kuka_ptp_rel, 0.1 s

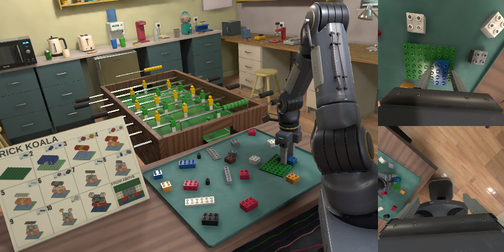R joints 92 -42 96 81 21 95 8, 376 -34 381, 0 0 -100, 0 -100 0, 110. L joints -16 39 -44 114 15 29 32, 396 317 31, 0 0 -100, 90 -44 0, 48. Torso joints 571. Base. Camera -637 341 642, 86 29 -41, 28 -96 -10

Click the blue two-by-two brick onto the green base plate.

R: PTP_REL {A1 -0.10, A2 0.03, A3 -0.05, A4 0.09, A5 -0.02, A6 -0.04, A7 0.01}
L: PTP_REL {A1 -1.86, A2 -1.67, A3 -1.75, A4 0.10, A5 -1.06, A6 1.85, A7 0.72}
